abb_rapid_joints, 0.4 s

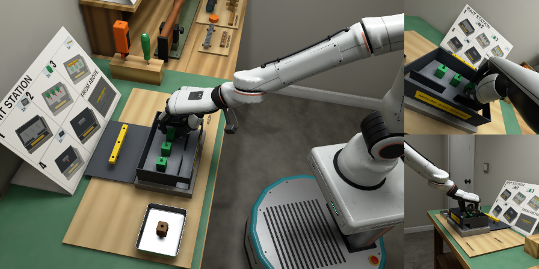R joints 15 5 122 -61 8 63, 648 -164 79, 21 -8 -97, 89 -39 23, 3, tips 20 59 176, 22 102 178, 9 64 89, -15 61 79, -31 59 72. Torso joints 418. Base. Camera 740 451 852, -17 -60 -78, -98 20 6
MoveAbsJ [15.5,4.6,122.1,-61.3,7.5,63.1], vmax, fine, tool0;
g_MoveTo 3.0;
Set_thumb [20.1,59.1,175.7];
Set_index [21.8,102.3,177.5];
Set_middle [9.1,64.5,88.8];
Set_ring [-14.6,61.2,79.3];
Set_little [-31.1,59.3,72.0];
Set_torso [418.1];
Set_base [0.0,0.0,0.0];

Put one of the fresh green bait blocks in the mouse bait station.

MoveAbsJ [15.4,4.6,122.2,-61.2,7.6,62.9], vmax, fine, tool0;
g_MoveTo 6.8;
Set_thumb [19.9,56.1,176.2];
Set_index [21.6,105.4,177.8];
Set_middle [9.1,64.5,88.7];
Set_ring [-14.6,60.9,79.3];
Set_little [-30.3,58.8,72.4];
